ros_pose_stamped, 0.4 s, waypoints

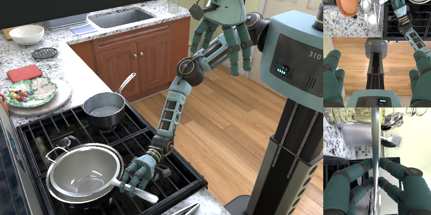R 693 -117 163, 90 44 -1, 3 -4 100, 1, tips 18 -9 130, 19 8 130, -19 6 130, -19 -9 131. L 476 -15 603, 0 0 -100, 0 -100 0, 112, tips 19 66 131, 19 -66 131, -19 -66 131, -19 66 131. Camera 892 365 874, -45 -66 -61, -83 56 0
right_pose: {position: {x: 0.6927, y: -0.1167, z: 0.1626}, orientation: {x: 0.390, y: 0.592, z: 0.606, w: 0.360}}
right_gripper: {position: 0.0010}
right_thumb: {thumb_x: 0.0185, thumb_y: -0.0089, thumb_z: 0.1300}
right_index: {index_x: 0.0186, index_y: 0.0083, index_z: 0.1305}
right_middle: {middle_x: -0.0186, middle_y: 0.0063, middle_z: 0.1301}
right_ring: {ring_x: -0.0186, ring_y: -0.0091, ring_z: 0.1307}
left_pose: {position: {x: 0.4757, y: -0.0152, z: 0.6030}, orientation: {x: -1.000, y: 0.000, z: 0.001, w: 0.001}}
left_gripper: {position: 0.1117}
left_thumb: {thumb_x: 0.0185, thumb_y: 0.0661, thumb_z: 0.1310}
left_index: {index_x: 0.0186, index_y: -0.0660, index_z: 0.1311}
left_middle: {middle_x: -0.0186, middle_y: -0.0660, middle_z: 0.1311}
left_ring: {ring_x: -0.0186, ring_y: 0.0661, ring_z: 0.1310}

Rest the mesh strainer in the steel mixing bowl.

right_pose: {position: {x: 0.6904, y: -0.1179, z: 0.1626}, orientation: {x: 0.387, y: 0.593, z: 0.610, w: 0.357}}
right_gripper: {position: 0.0063}
right_thumb: {thumb_x: 0.0185, thumb_y: -0.0125, thumb_z: 0.1301}
right_index: {index_x: 0.0186, index_y: 0.0119, index_z: 0.1308}
right_middle: {middle_x: -0.0186, middle_y: 0.0100, middle_z: 0.1303}
right_ring: {ring_x: -0.0186, ring_y: -0.0127, ring_z: 0.1310}
left_pose: {position: {x: 0.4755, y: -0.0154, z: 0.6029}, orientation: {x: -1.000, y: 0.000, z: 0.001, w: 0.000}}
